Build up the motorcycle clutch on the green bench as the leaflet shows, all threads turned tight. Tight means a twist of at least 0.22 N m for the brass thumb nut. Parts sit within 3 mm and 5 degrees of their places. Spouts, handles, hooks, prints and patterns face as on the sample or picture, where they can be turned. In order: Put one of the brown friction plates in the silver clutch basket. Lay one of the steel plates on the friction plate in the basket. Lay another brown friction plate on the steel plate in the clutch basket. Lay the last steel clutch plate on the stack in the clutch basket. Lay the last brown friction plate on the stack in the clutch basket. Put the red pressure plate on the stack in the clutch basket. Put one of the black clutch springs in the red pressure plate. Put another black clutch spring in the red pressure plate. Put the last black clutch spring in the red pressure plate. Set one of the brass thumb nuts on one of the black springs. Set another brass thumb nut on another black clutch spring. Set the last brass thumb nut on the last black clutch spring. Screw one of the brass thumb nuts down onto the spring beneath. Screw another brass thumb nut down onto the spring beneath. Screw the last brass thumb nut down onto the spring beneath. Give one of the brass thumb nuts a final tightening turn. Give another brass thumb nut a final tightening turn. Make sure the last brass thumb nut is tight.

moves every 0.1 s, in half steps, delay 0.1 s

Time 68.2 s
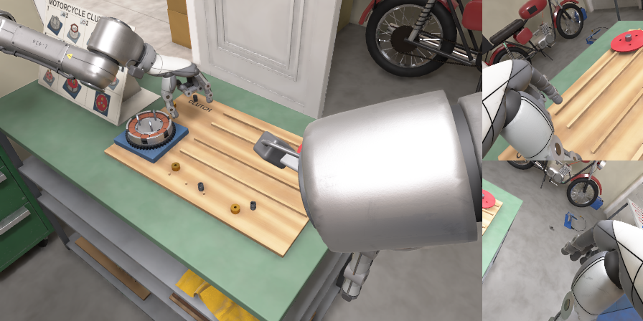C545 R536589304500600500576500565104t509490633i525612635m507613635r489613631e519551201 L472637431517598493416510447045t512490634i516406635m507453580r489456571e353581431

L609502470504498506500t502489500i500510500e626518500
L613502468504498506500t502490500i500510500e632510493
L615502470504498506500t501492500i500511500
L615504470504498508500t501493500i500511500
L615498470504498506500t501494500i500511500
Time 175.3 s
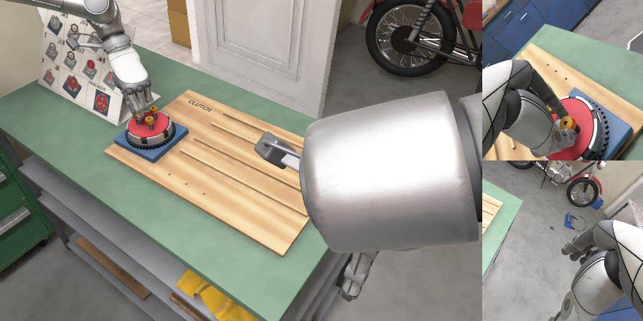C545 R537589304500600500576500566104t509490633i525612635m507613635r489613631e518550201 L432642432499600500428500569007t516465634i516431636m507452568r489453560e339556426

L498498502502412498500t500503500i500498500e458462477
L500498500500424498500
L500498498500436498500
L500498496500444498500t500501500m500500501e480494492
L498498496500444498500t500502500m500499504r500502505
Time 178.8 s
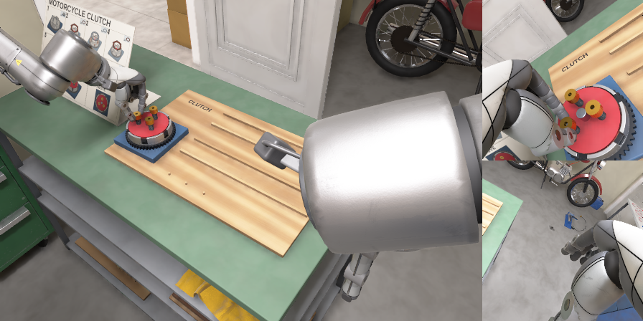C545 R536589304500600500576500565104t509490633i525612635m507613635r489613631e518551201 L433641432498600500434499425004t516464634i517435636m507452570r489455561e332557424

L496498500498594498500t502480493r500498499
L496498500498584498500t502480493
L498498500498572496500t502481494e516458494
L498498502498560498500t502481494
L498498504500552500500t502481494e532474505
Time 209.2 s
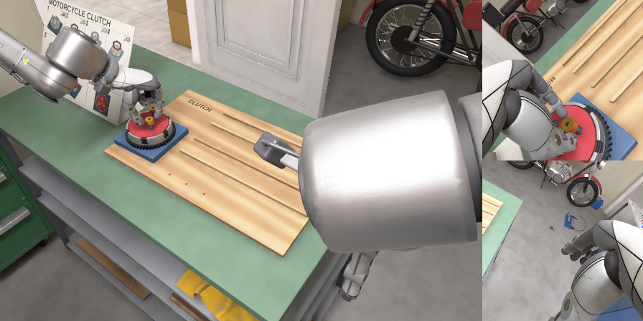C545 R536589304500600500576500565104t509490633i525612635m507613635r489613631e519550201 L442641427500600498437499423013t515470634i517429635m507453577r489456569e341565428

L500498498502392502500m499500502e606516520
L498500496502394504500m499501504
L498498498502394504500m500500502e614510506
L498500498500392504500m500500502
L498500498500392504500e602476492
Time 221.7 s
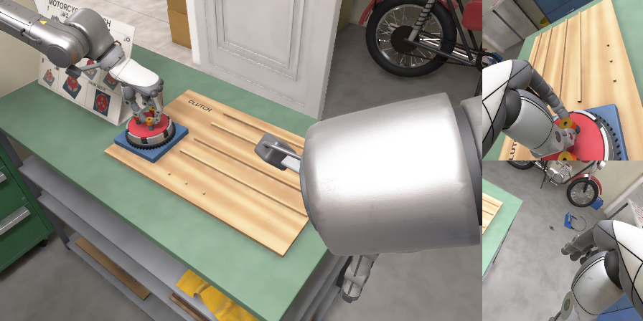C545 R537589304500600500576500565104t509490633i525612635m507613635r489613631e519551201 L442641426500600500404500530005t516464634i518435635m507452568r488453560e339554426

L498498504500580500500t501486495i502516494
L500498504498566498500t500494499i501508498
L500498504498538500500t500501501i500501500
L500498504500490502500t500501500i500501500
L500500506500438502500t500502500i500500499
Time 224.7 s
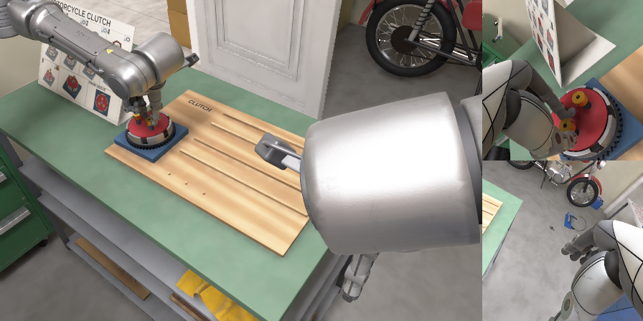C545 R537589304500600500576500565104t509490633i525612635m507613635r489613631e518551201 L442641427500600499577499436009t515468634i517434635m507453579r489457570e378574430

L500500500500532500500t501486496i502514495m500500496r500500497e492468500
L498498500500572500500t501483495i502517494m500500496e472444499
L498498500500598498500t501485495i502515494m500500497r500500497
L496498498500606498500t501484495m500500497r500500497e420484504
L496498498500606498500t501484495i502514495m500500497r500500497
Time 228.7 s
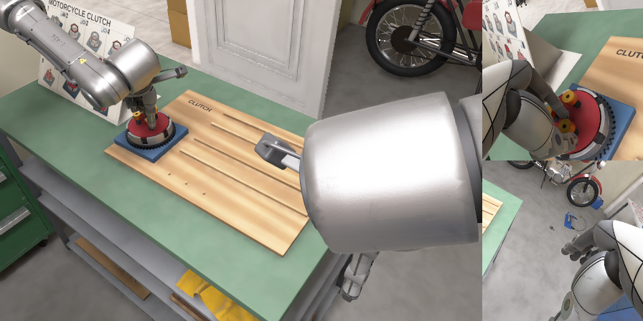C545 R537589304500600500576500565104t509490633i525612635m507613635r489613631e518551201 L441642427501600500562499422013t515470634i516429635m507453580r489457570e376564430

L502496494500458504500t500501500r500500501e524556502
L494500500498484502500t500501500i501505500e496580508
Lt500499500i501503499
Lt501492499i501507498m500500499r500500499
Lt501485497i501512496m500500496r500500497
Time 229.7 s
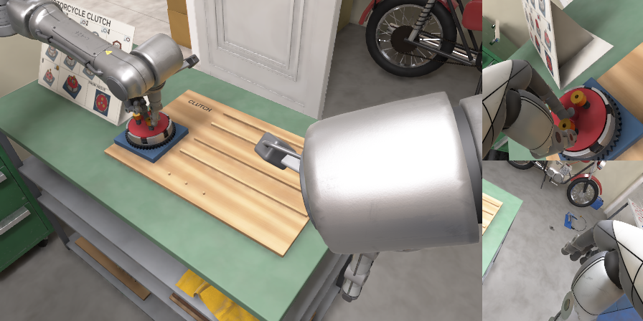C545 R537589304500600500576500566104t509490633i525612635m507613635r489613631e518551201 L442642427500600500566500425005t516466634i517436635m507453574r489457566e376570430

L496498500500602500500t501485495i502515495m500500497r500499497
L496498500500606498500t501484495i502514495m500500497r500499497
L496500500500608498500t501484495m500500497r500499497
L496500500500606498500t501484495m500500497
L494498502500606498500t501484495m500499497r500499498
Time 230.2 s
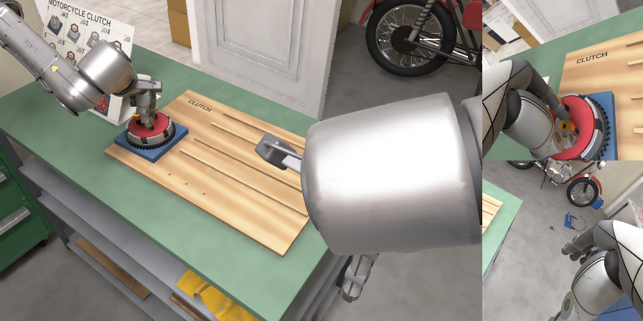C545 R537589304500600500576500565104t509490633i525612635m507613635r489613631e518550201 L442642427499600500476499403005t516466634i517437635m507453570r489455562e355566431

L494498502498608498500t501484495
L496500502498606498500t501484495r500498499e410480480
L496500502500604496500t501484495
L494498504500596496500t501484495
L494500504498586498500t501485495
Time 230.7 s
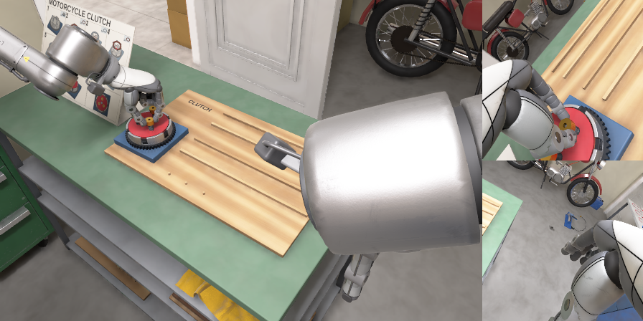C545 R537589304500600500576500565104t509490633i525612635m507613635r489613631e518550201 L442642426499600500406499465006t516465634i517436635m507452568r489453560e335561426

L496500506498576498500t500485495i502516494e510460494
L498498506498568498500t500486496
L498498506500562498500t500486496
L498498508500560500500t500486496e530504509
L498500506500570500500t500487496e526544516
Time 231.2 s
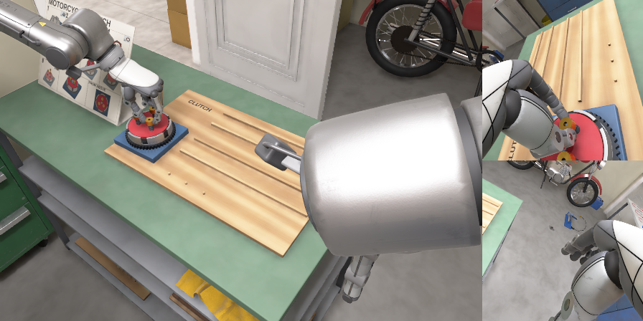C545 R537589304500600500576500565104t509490633i525612635m507613635r489613631e519550201 L442642426500600500404500527005t516464634i517435635m507452568r489453560e339554426

L498500504500580500500t500487496
L500498504498570500500t500494498i502509497
L500496504498546500500t500501500i500501500
L500498504498502500500i500501500
L500500504500452500500t500501500i500501500
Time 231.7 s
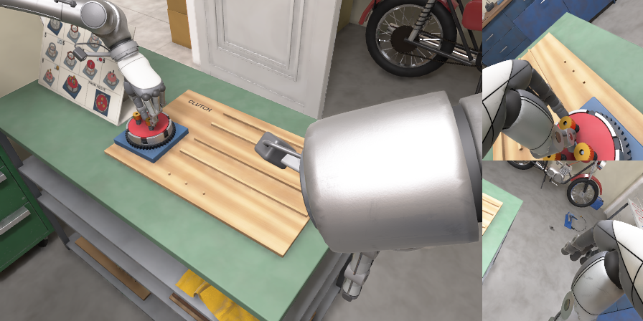C545 R537589304500600500576500566104t509490633i525612635m507613635r489613631e519550201 L442642427500600499425500566007t516465633i517432636m507452568r489453560e345561429

L498500502502422502500t500501500i500501499e464466485
L496498500502422500500t500502500i500500499
L498496500500432498500t500503500i500499499
L500498500500436498500e480496494
L500498496500434498500
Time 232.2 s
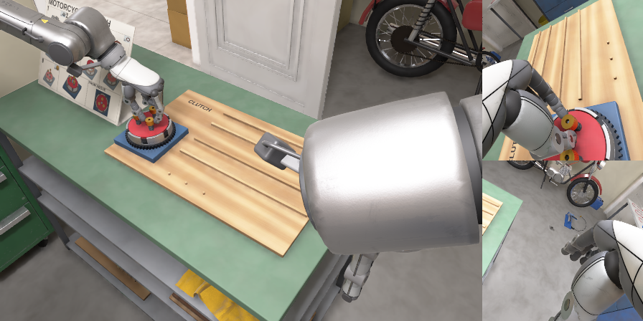C545 R537589304500600500576500565104t509490633i525612635m507613635r489613631e519550201 L442642427498600500400499507010t516468633i517431635m507452568r489453560e337555426

L498498494500428498500i500499500m500501504r500502503
L498498496500422498500t500501501m500502507r500503507
L500498498502412498500i500499501m499501509r500503507
L500498500502400498500t500501501m499500507r500501506e548526517
L502498500502392498500t500501500m500500505r500500504
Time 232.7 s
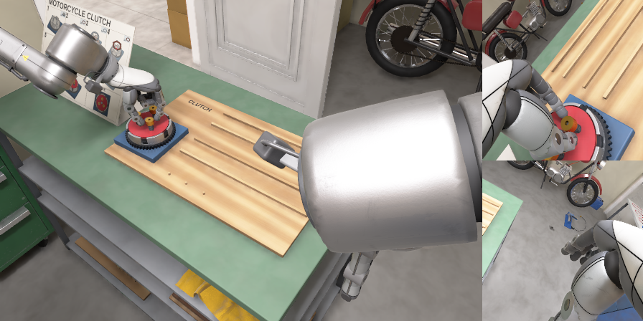C545 R536589304500600500576500565104t509490633i525612635m507613635r489613631e519550201 L441642427500600499424499435012t515469634i517429636m507453576r489457568e338563427

L500498498500390500500i499500500r500500503
L498500498500390502500m500500502r500500502e610516518
L500498498502392504500
L498500498502392504500
L496500498500394504500t500499500i499499500e606510498
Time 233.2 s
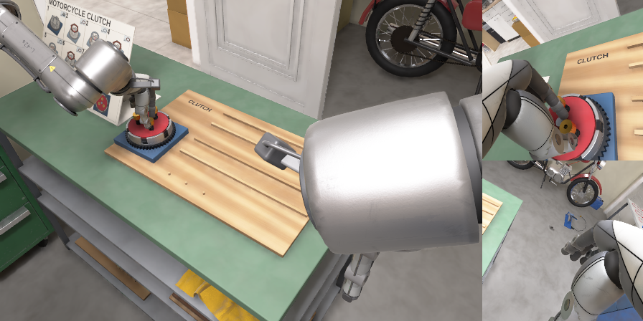C545 R537589304500600500576500565104t509490633i525612635m507613635r489613631e519550201 L442641427502600500516499401012t515470634i517431635m507453579r489456571e364568431

L496500498500424504500t501496500i500503500m500500501
L498498496500462504500t501495500i501505500
Lt500498500
Lt500501500i501505500
Lt500499500i500501500
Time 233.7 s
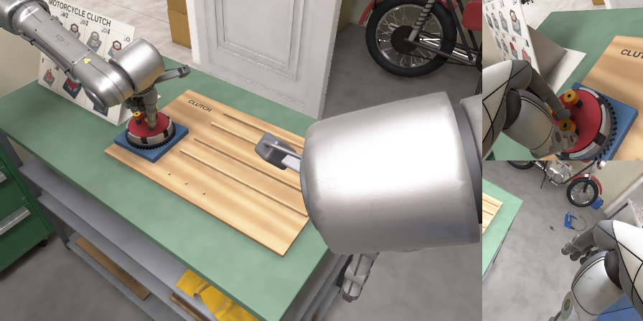C545 R537589304500600500576500565104t509490633i525612635m507613635r489613631e518550201 L442641427500600500549500413008t515468634i517435636m507453580r489456571e373568431

Lt501493498i501506498m500500499
L498498500500502500500t501486497i501512496m500500497r500500497
L498498500500534500500t502482495i503516494m500500496
L498500500500576500500t501483495r500500497
L498498500500600500500t502482495i503516494m500500497r500500497
L496498502500606498500t502483494m500500497r500500497e400488496
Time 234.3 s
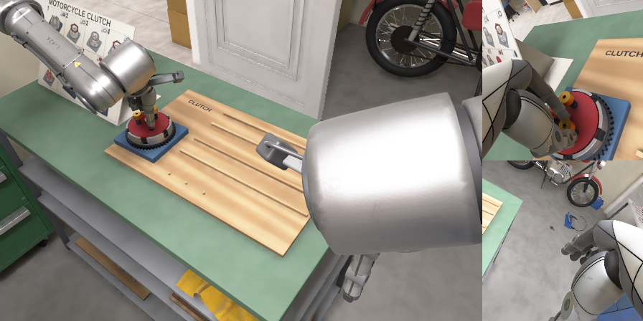C545 R537589304500600500576500565104t509490633i525612635m507613635r489613631e518550201 L442642427500600500515500401005t516466634i518436635m507453577r489456568e363568431

L496500502498606498500t501483494m500500497r500500497
L496498502500604498500t502482494m500500497r500499497
L494498502500572498500t501482495m500500497r500499497
L496498502500530498500t501482495m500500497r500499497
Lt501483495m500500497
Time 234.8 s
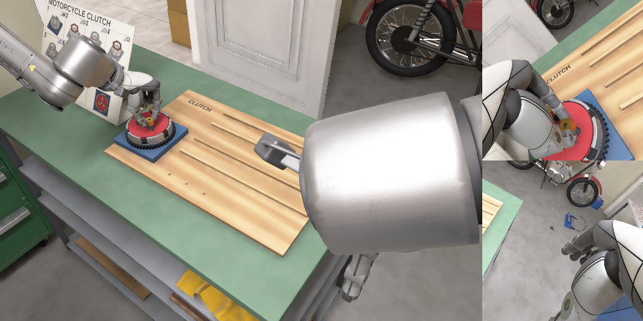C545 R536589304500600500576500565104t509490633i525612635m507613635r489613631e518551201 L442642426499600500440499420005t516466634i518436635m507453572r489455563e343565429

Lt501483494m500500497r500499498
Lt501483494m500499498
L496498502500512498500t501483494m500499498r500498499
L496498502500526498500t501483495m500499499
L496498504500522500500t501483495m500499499e486490496
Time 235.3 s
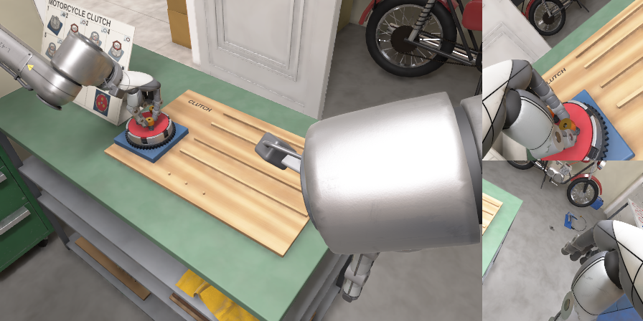C545 R537589304500600500576500566104t509490633i525612635m507613635r489613631e518551201 L442642426500600500435500424005t516466634i517436635m507452568r489454560e340565428

Lt501483495
Lt501483495
Lt501483495
L498498504500504500500t501483495
L498498502500536500500t501483495
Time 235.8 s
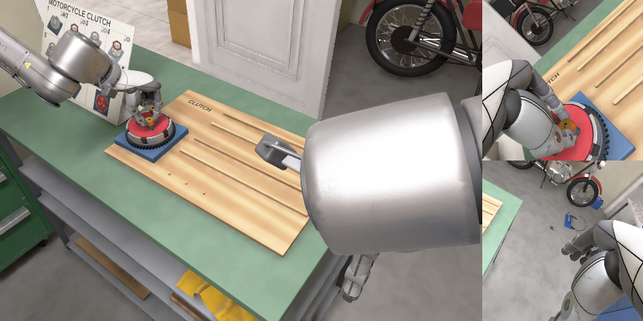C545 R537589304500600500576500565104t509490633i525612635m507613635r489613631e518550201 L442642426500600500429500429006t516466634i517436635m507451568r489453560e340564428

L498500502500576500500t501483494
L496500504498590498500t501483494
L496498504498582498500t501483495e494460490
L498498504500574498500t501484495
L500498504500568498500t501485495
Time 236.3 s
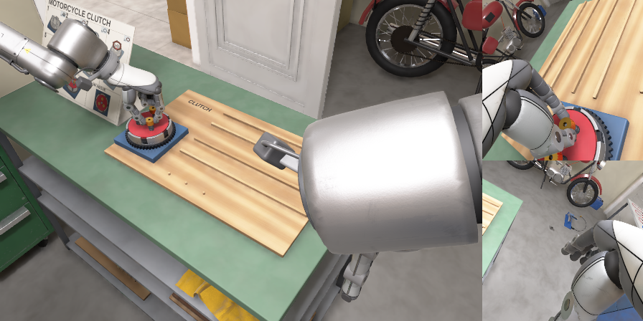C545 R536589304500600500576500565104t509490633i525612635m507613635r489613631e519550201 L442642426499600499401499486005t516465634i517435635m507451568r489453560e336556425

L500498506500562500500t501485495
L500498506500560500500t501485495e532494507
L500498502500550500500t501485495
L500498498498530500500t501485496
Lt500485496
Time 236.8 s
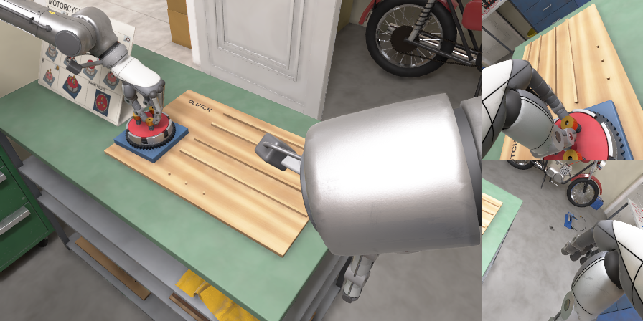C545 R537589304500600500576500566104t509490633i525612635m507613635r489613631e519551201 L442642427500600500407500536005t516464633i517435635m507451568r489453560e341554426

L498498498500502500500t500486496
Lt500486495
Lt500486495
Lt500486495
L498498498500502500500t500486496
L498498498500512500500t500486496
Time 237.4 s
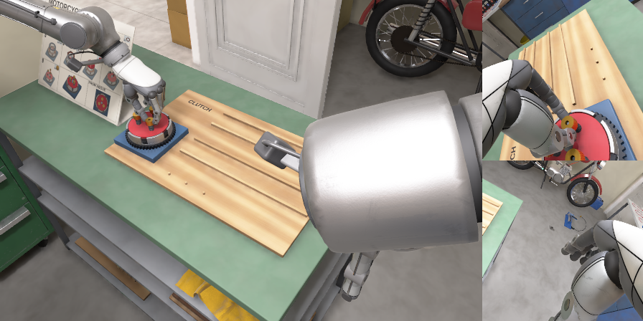C545 R537589304500600500576500565104t509490633i525612635m507613635r489613631e518551201 L442642427500600500408500538005t516464634i517435635m507451568r489453560e341554426

L500498498500526500500t500486496
L500498498500524500500t500486496
Lt500485495i503518493
Lt500485495
Lt500485495
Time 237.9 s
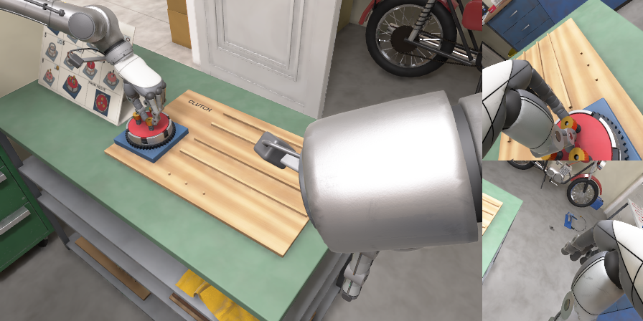C545 R536589304500600500576500565104t509490633i525612635m507613635r489613631e518551201 L442642427500600500413500550006t516465634i517435636m507451568r489453560e343556427

Lt500487496i503516495
Lt500495498i501507498
Lt500501500i500499500
hold
Lt500501500
Li500499500
Lt500502500i500498500
Lt500504500i500496500
hold
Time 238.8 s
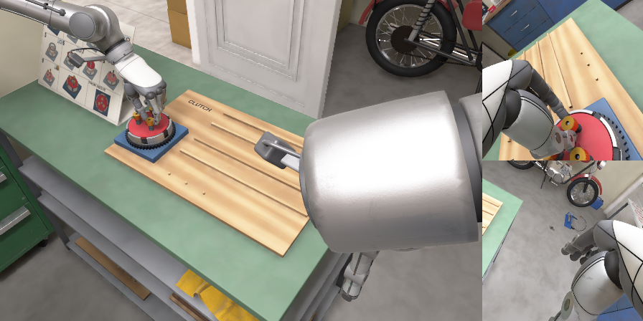C545 R537589304500600500576500565104t509490633i525612635m507613635r489613631e518551201 L442642427500600500413500550010t516467634i517432636m507451568r489453560e343556427

L498498498t500502500m500501505r500502504
Lm500501506r500503507
L498488498500488500500m500503506r500503507
L498476500500472500500m500501506r500501506
L498472500500456500500m499500506r500500504
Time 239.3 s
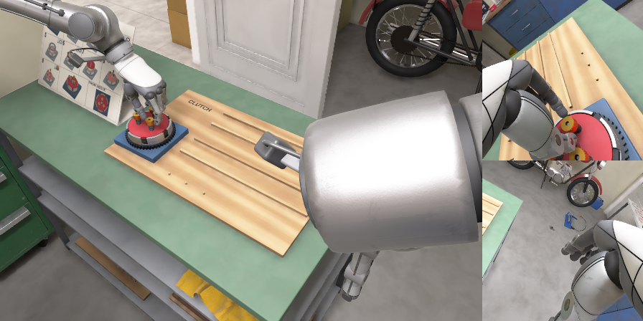C545 R537589304500600500576500565104t509490633i525612635m507613635r489613631e518551201 L442640427500600500410500544013t515470634i517429636m507454574r489456567e341554426

L498478500500442500500r500500503
L498482498500438500500e480482490
L498484500500434500500m500500502e482496494
L500488504500428500500r500500501e486512500
L500492510500424498500e494522504
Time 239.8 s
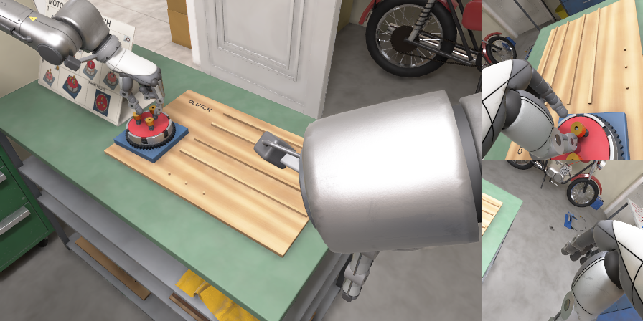C545 R537589304500600500576500565104t509490633i525612635m507613635r489613631e518550201 L442635427499600499400499490013t515470634i517429636m507453579r489456571e335551424

L500492518502416498500e512522508
L500496522502404500500e538518515
L502498524500396500500
L504498524500392500500
L502502524502392500500
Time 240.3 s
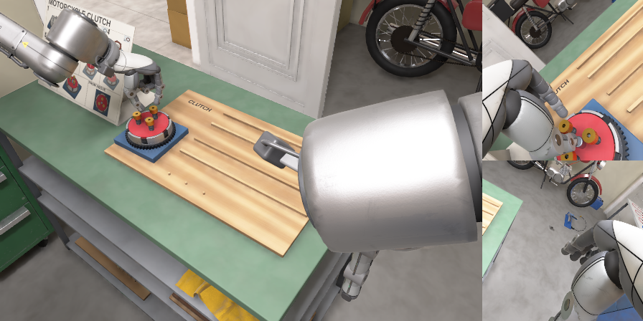C545 R537589304500600500576500565104t509490633i525612635m507613635r489613631e519551201 L442634433500600498442499418013t515470634i517429636m507453580r489456571e345556427

L500506520502394502500e608504514
L500514512502394504500e612502510
L500520506500394504500e614510504
L500524500500418504500
L498524496500448504500
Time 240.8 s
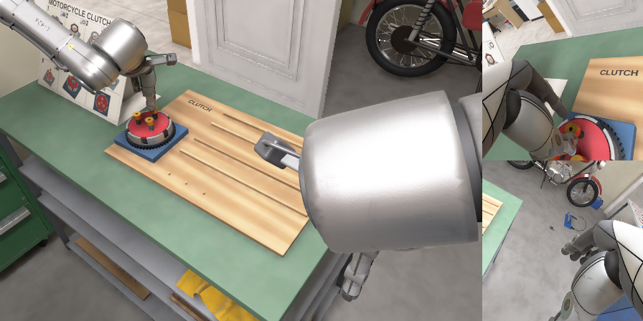C545 R537589304500600500576500565104t509490633i525612635m507613635r489613631e518550201 L443638437502600499535499406013t515470634i517429636m507453580r489456571e369558429

L496516496500476502500
L498506498500492502500
hold
hold
Li500501500
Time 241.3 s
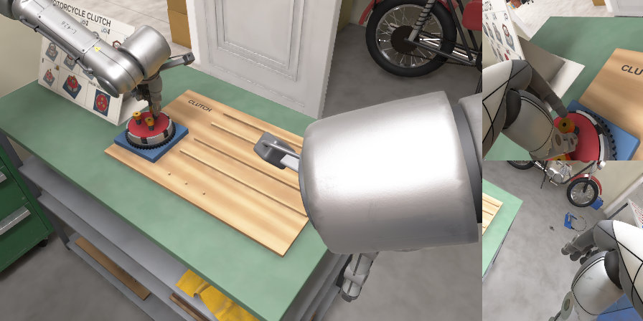C545 R537589304500600500576500565104t509490633i525612635m507613635r489613631e518550201 L443641437500600499550499413013t515470634i517429636m507453580r489456571e373559429

L498498500500508500500t501497501i500505500
L496498500500542500500t501496501
L494500500502580500500t501496500i500506500e436496503
L494500500502598498500t501494500i500506500
L494498500500602498500t500499500i500506500
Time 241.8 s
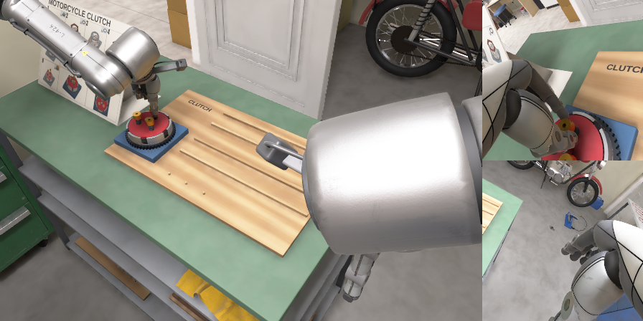C545 R537589304500600500576500566104t509490633i525612635m507613635r489613631e518551201 L443641437499600500513500401007t516467635i517434636m507453580r489456571e361559430

L494498500498604498500t501495498i501505498e398496490
L494500500498604498500t501487496i502511496m500500497r500500497
L496500500500604498500t502479493i503518492
L496498500500604498500t502479493i503519492m500500496r500500497e438486483
L494498502500598498500t502479493i503520492m500500497r500500497
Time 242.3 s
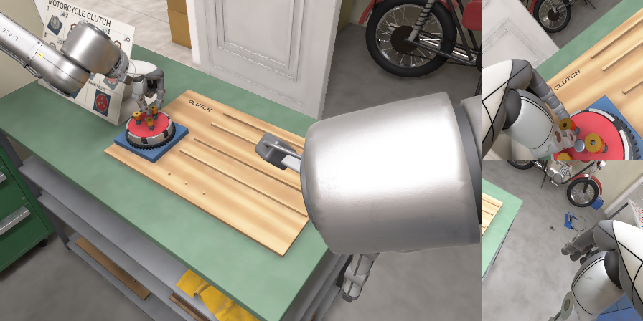C545 R537589304500600500576500565104t509490633i525612635m507613635r489613631e518551201 L442641437499600500426499432005t516465634i517436635m507453578r489456569e339557427

L494498500498592498500t502480493m500500497r500500497
L496498502498578498500t502481494m500500497r500500497e518452492
L498498504498562498500t502482494i504521492m500500497r500500497
L498496504500550500500t501481494m500500497r500499497e536466499
L498498504502546500500t501481494m500500497r500499497
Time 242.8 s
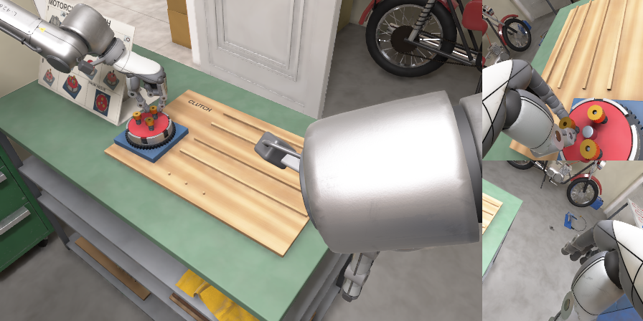C545 R537589304500600500576500565104t509490633i525612635m507613635r489613631e519550201 L442641437500600500400500498004t516464634i517435636m507453573r489456564e342547424

L498498504500554500500t501482494m500500497r500499497e510540514
L498498502500568500500t501482494m500500497r500499498
L496498502498578500500t501481494m500499497
L498498500498588500500t501482494r500498499
L500498500498594500500t501486496i502518494r500499499
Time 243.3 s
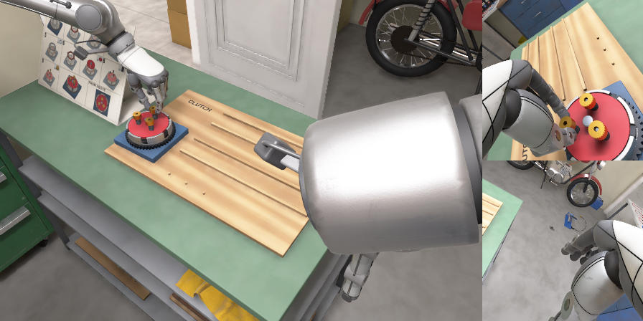C545 R537589304500600500576500565104t509490633i525612635m507613635r489613631e518550201 L442641437500600501416499555004t516463634i518434636m507452569r489454561e348558429

L500496500498572500500t500495498i500507498m500500501
L500496500500534500500t500500499i500499500m500501501r500501501
L498498500500476500500t500501500r500501501e488486496
L498498500500424502500
L496496502500408500500t500501500i500499500
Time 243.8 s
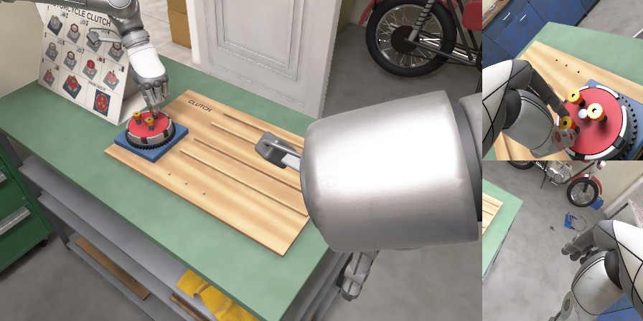C545 R537589304500600500576500566104t509490633i525612635m507613635r489613631e518550201 L442641437500600500432500573007t516465634i518432636m507453569r489454561e349559429

L498498502502414498500t500502500i500498500e454460483
L500498502502422498500t500503500i500496500
L500498500500434498500i500497499e488452484
L498498498500444498500t500502500m500500501r500501501
L498496496502450498500i499500499m500501506r500502505e494486494
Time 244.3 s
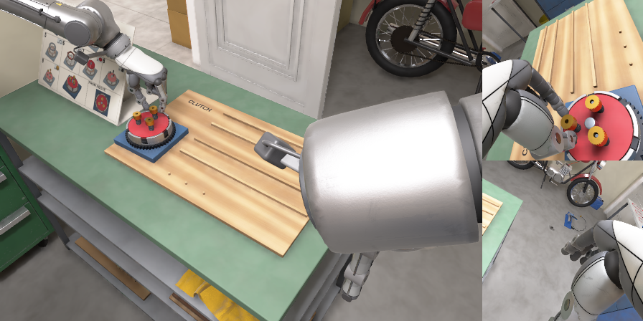C545 R537589304500600500576500565104t509490633i525612635m507613635r489613631e519551201 L442641438499600500400499510011t516468634i518428636m507453569r489454561e342548425

L498498494500450498500t500501500m500500507r500502507
L498500494500440498500t500501500i499501500m500500507r500501506
L498500498502426498500i499501500m500500505r500500505
L500496500502414498500m500500502
L502496500500402498500m500500502r500500502e540520515
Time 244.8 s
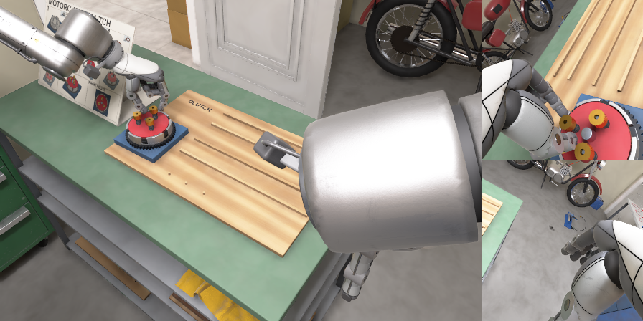C545 R536589304500600500576500565104t509490633i525612635m507613635r489613631e518550201 L442641437499600500412499453012t515469634i517429635m507453578r489457569e338555426

L502498498500394498500m500499502r500500501
L502498498502392500500r500500501e592506518
L500498498502392502500
L500498498502390502500e610500510
L498498498500390502500
